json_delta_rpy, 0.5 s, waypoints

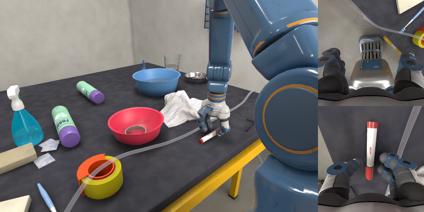R 84 -584 34, 0 0 -100, 71 -71 0, 31, tips 0 -27 116, 15 26 117, -15 26 117. L 447 -14 256, 0 0 -100, 0 -100 0, 115, tips 0 72 116, 15 -71 117, -15 -71 117. Camera 198 57 423, 12 -90 -42, -99 -12 -3

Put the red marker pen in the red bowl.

{"right": {"position": {"x": -0.4, "y": 0.0, "z": -14.5}, "rotation": {"roll": 0.0, "pitch": 0.1, "yaw": 0.0}, "grip": 0.28, "thumb": {"thumb_x": 0.0, "thumb_y": -0.3, "thumb_z": 0.1}, "index": {"index_x": 0.0, "index_y": 0.4, "index_z": 0.0}, "middle": {"middle_x": 0.0, "middle_y": 0.4, "middle_z": 0.0}}, "left": {"position": {"x": 0.0, "y": 0.4, "z": 0.1}}}
